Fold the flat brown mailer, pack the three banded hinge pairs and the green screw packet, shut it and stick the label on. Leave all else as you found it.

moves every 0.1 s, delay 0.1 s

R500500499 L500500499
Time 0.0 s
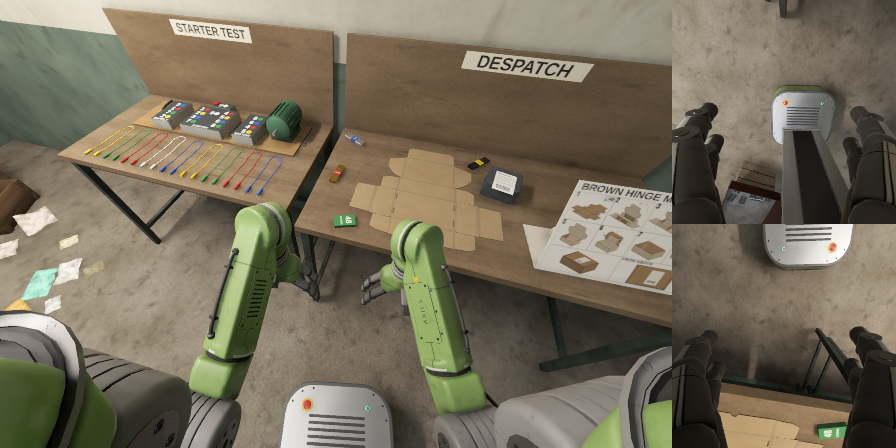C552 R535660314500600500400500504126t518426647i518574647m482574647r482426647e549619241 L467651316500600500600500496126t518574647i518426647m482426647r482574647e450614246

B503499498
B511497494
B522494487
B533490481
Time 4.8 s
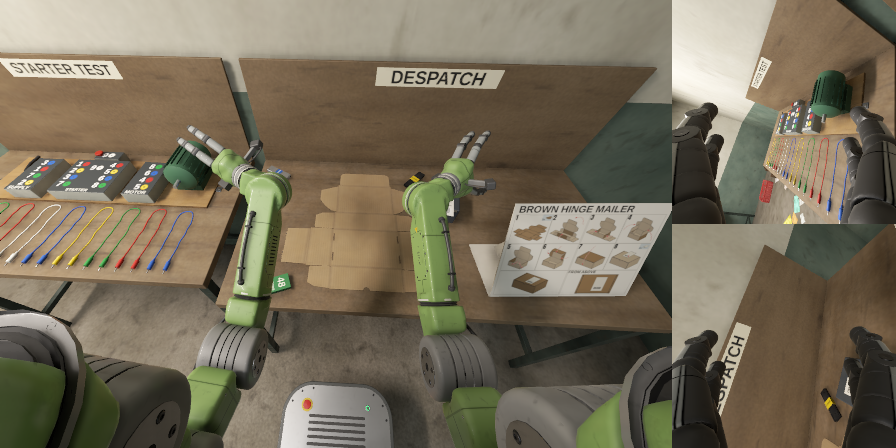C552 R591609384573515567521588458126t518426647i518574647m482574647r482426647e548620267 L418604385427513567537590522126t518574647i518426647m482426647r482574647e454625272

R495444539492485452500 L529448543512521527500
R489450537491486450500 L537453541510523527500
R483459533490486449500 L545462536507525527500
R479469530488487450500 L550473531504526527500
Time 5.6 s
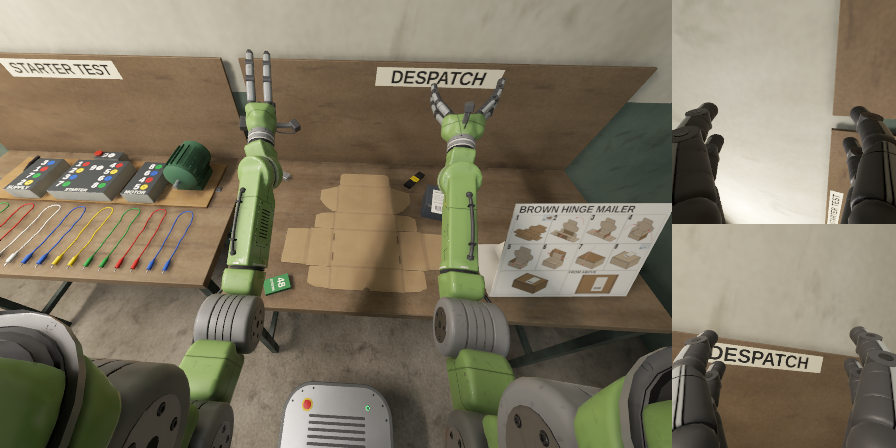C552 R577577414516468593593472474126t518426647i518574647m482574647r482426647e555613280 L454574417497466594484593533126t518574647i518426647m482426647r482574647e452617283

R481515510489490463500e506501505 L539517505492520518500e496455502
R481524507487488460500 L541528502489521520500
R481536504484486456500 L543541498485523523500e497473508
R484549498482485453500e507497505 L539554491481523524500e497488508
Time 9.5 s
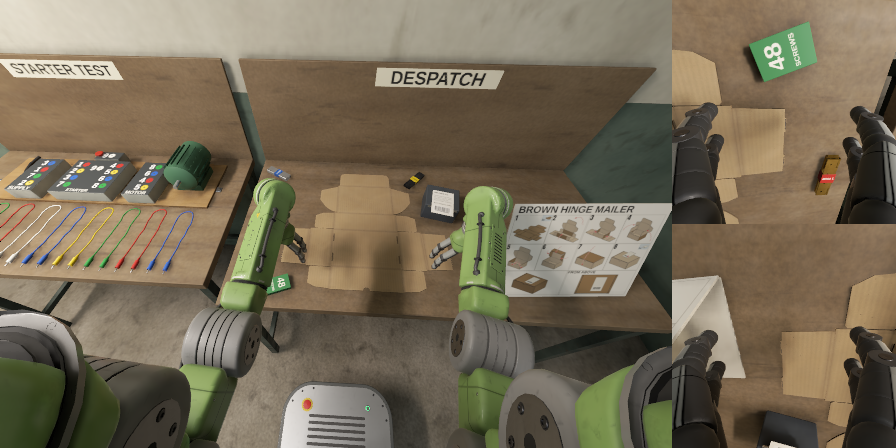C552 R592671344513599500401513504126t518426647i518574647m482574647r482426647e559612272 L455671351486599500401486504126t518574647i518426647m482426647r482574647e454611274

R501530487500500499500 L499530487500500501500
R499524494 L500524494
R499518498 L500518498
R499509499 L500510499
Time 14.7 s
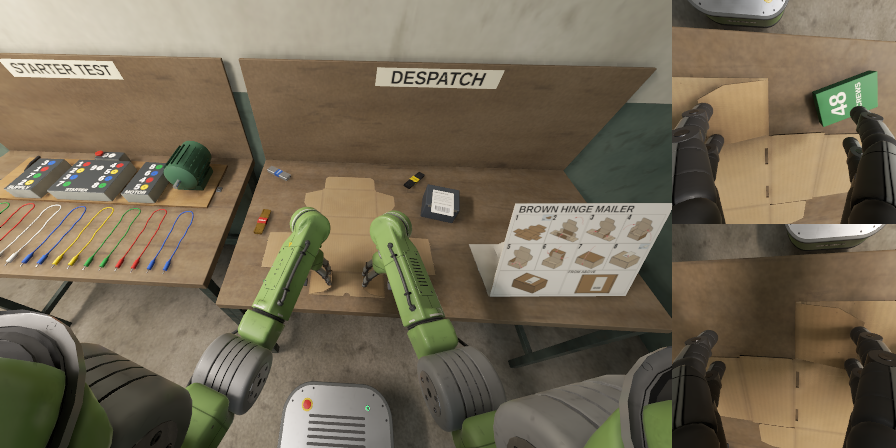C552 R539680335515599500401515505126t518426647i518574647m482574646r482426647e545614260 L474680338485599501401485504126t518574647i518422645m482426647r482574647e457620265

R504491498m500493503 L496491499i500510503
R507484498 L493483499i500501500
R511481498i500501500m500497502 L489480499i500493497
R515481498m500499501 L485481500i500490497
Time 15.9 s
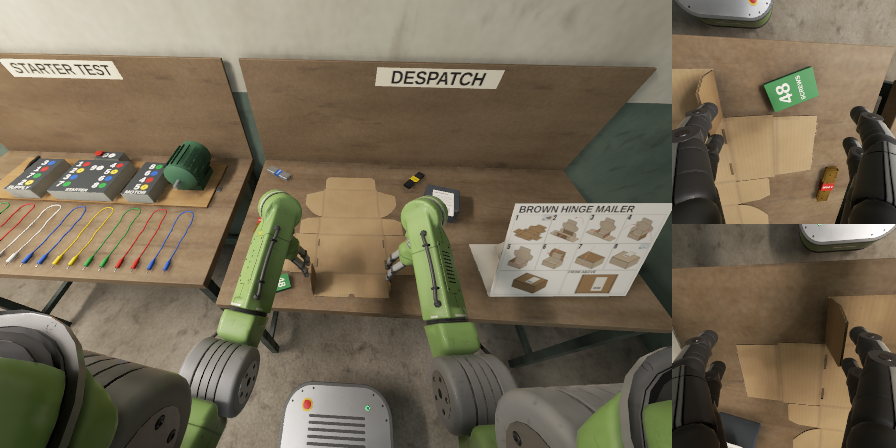C552 R555665334515599499401515505126t518426647i518574647m482572647r482426647e548611258 L458665339485599501401485504126t518574647i518426647m482426646r482574647e453615263

R531499510500502500500 L470499514500500501500
R528508525500504501500 L475507530
R521514541500505501500 L485512545500500502500
R516517549500506501500 L491515553
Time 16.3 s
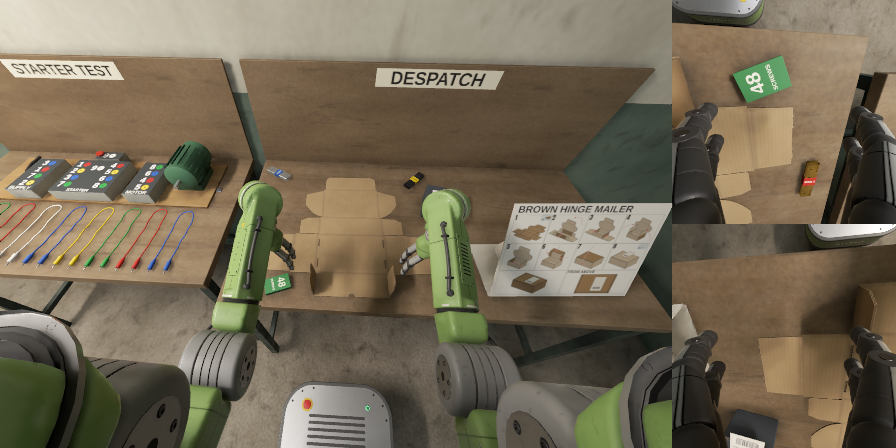C552 R565664338515599499401515507126t518426647i518574647m482574647r482426647e551611265 L448663344484599501401484504126t518574647i518426647m482426646r482574647e452617270

R514518550501507502500 L493515554501500502500
R513517548502507502500 L494514552
R513515547502507501500 L494513551502500502500
R512515547502507501500 L494514550
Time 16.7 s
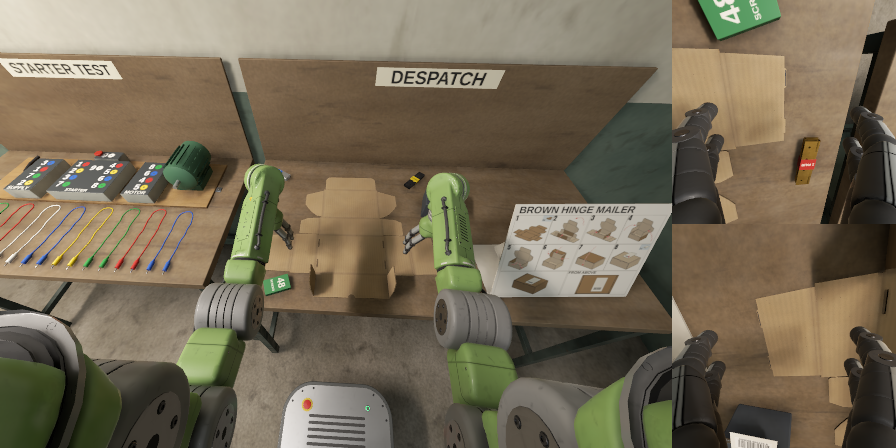C552 R572671357512599497402512516126t518426647i518574647m482574647r482426647e555609285 L443670364482598499402482504126t518574647i518426647m482426646r482574647e452615290

R512516547502506501500 L494514550502501501500
R511515542502505501500 L494513546502501502500
R509512535502505501500 L496510538
R504506520 L498504521
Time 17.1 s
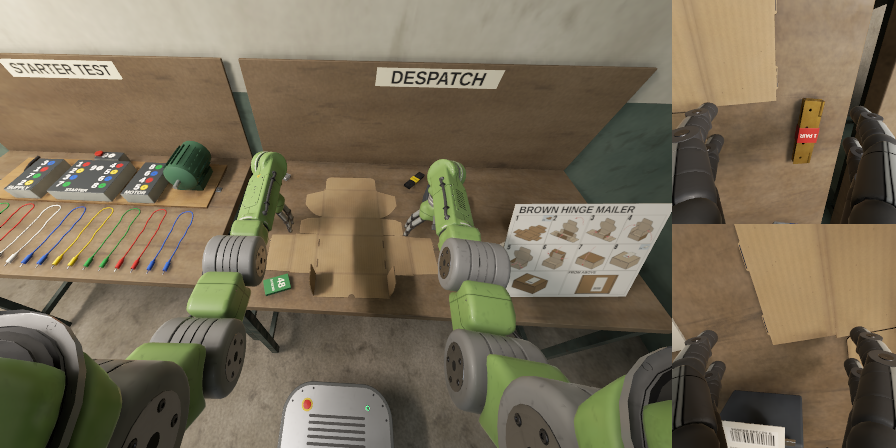C552 R579679379509600496404510526126t518426647i518574647m482574647r482426647e560602306 L440677388480598500402480504126t518574647i518426647m482426646r482574647e451606311

R500500505
hold
L501498497
hold
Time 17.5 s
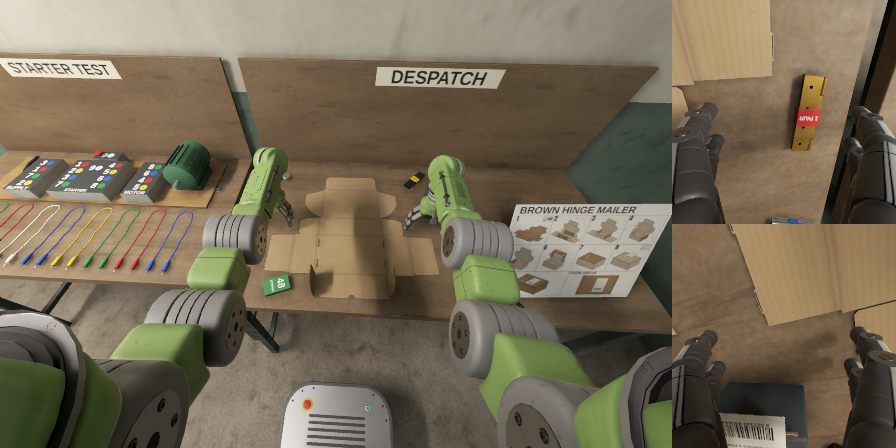C552 R580681384508600497405509529126t518426647i518574647m482574647r482426647e561598312 L439678394479598501402479504126t518574647i518426647m482426646r482574647e451601317

hold
hold
hold
R502500497500502498500 L503502495500499500500
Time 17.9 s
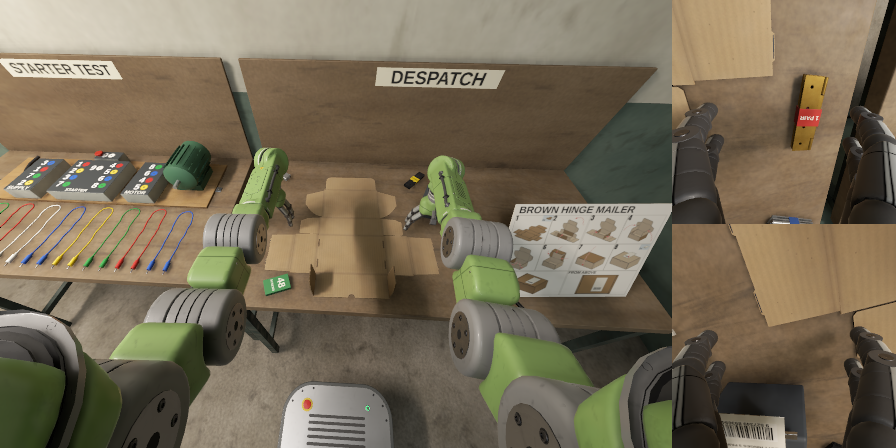C552 R580681385508600497405509529126t518426647i518574647m482574647r482426647e561598312 L439679394479598501402479504126t518574647i518426647m482426646r482574647e451601317

R504503495499504497500e499502503 L506506492500498500500
R504504495499505496500e499505504 L508508491e502503500
R504504496499505496500e499502503 L508508493500499500500e504502499
R501506497 L506509495500499500500
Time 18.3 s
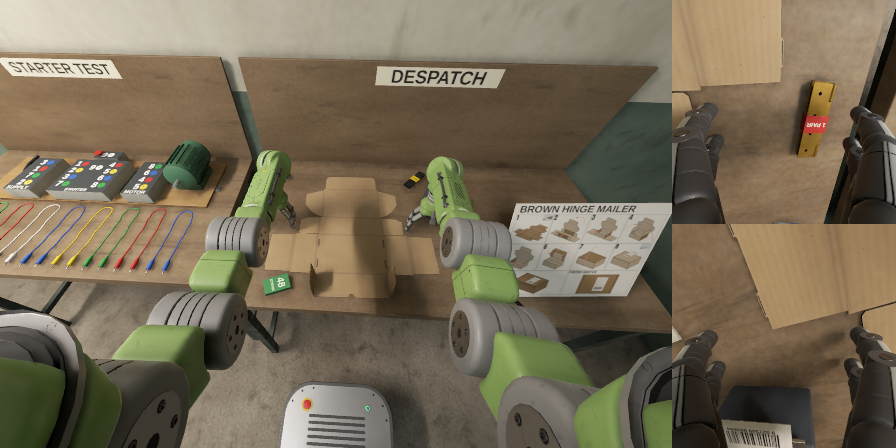C552 R581682384512599496406513533126t518426647i518574647m482574647r482426647e561599313 L441680393479598501402479503126t518574647i518426647m482426646r482574647e452602316

R498508497500501499500 L504509497
R495504498 L505504498
R493500498 L506501497
R493500497 L506501497
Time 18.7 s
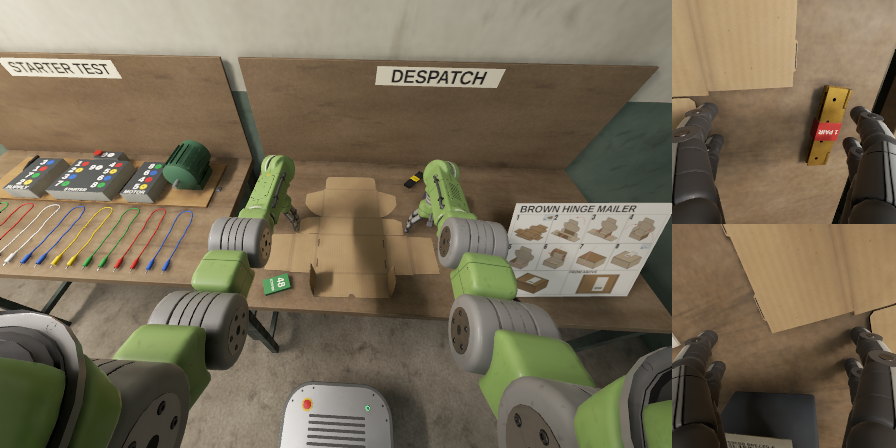C552 R581684384514599495408515536126t518426647i518574647m482574647r482426647e560600313 L444683392479598500402479502126t518574647i518426647m482426646r482574647e453603316

R494500498 L505501498
R496500498 L504501498
R496500498i500503499 L503501498
R497498498 L502499498i500496499m500497499
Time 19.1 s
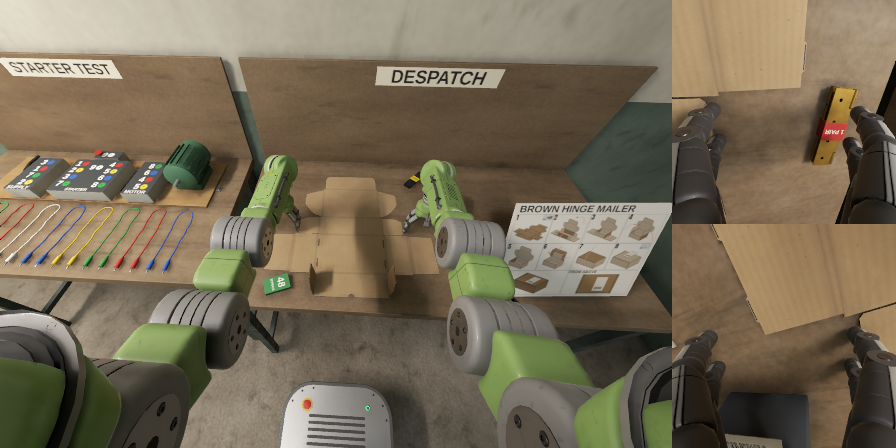C552 R579684384514599495408515536126t518426647i518571648m482574647r482426647e559600314 L446683392480598500402480502126t518574647i518429648m482429647r482574647e454602317

R498496497i500506498 L502496498i500495498m500496498
R497494497i500508497 L501494498i500494498m500495498
R495492497500501500500i500509497 L499492499m500494498
R493491496i500510496 L498491500500501500500i500493497
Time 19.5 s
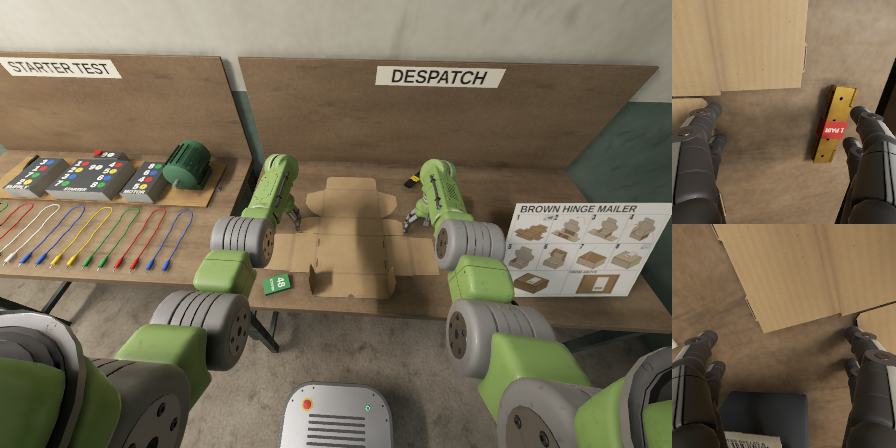C552 R578683383514599495408515536126t518426647i518569649m482574647r482426647e559600312 L446682392479598500402479502126t518574647i518429648m482429647r482574647e455602316

R492491495500501500500i500511496 L497491502i500493497m500494498
R490491496500501500500i500513495 L497492502500502499500i500493497m500494498
R489491496500501500500i500514494 L497491502i500493497
R489489496500502501500i500515493 L499489502500501500500i500492497m500494498
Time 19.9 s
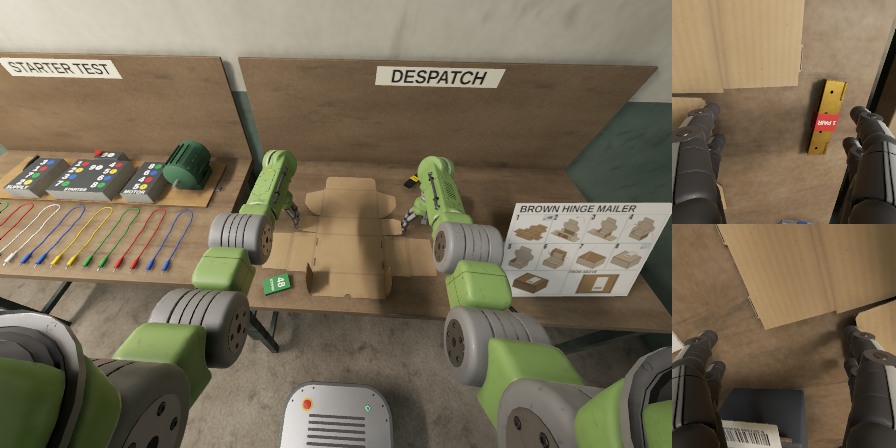C552 R576680383515599495409516537126t518426647i518568649m482574647r482426647e557600311 L445679393479598500402479504126t518574647i518428647m482428647r482574647e454601317

R489488497i500516493 L502487501500501500500m500493497
R488487498i500517492 L507486499i500492496
R487486499i500519492 L510486498i500492496
R485486499i500520491 L513487497
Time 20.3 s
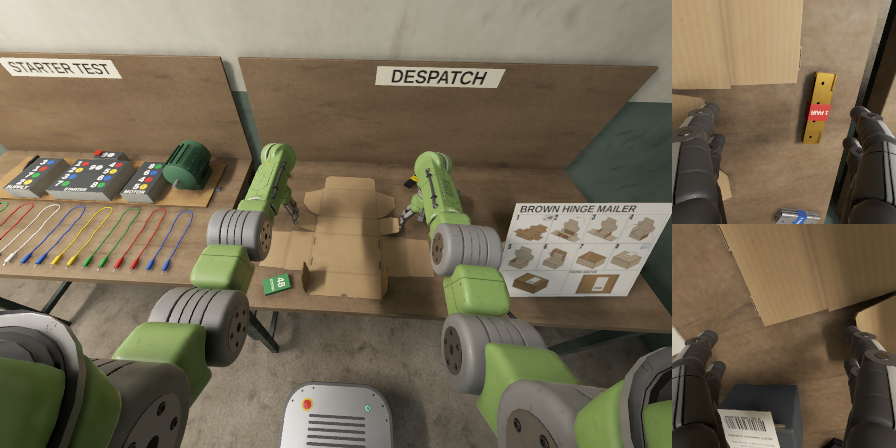C552 R572675382515599494409516539125t518426647i518568649m482574647r482426647e556598310 L445674395478598501402478505126t518574647i518428648m482427648r482574647e454598318

R484488499i500521491 L515488497i500491496m500492496
R482491499i500522490 L517490497i500491496
R480493500i500522490 L519492497i500490496m500492496
R479496500i500521490 L520496497
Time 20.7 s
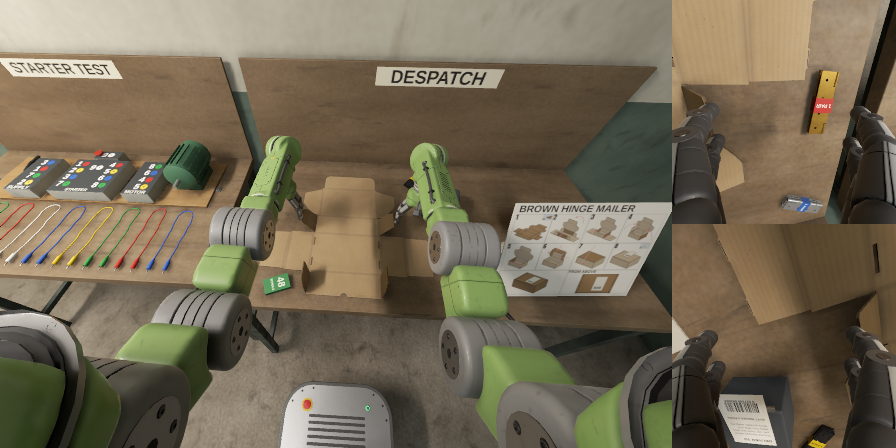C552 R567669383513599495409514539126t518426647i518571648m482574647r482426647e553596310 L450668395479598501402479505126t518574647i518427647m482427647r482574647e456596318

R479500501 L520499497
R480499502i500503497 L520502497m500501500
R480498501i500498501 L520503497i500499499m500505502
R480500500i500495502 L519504496i500502501m500507504
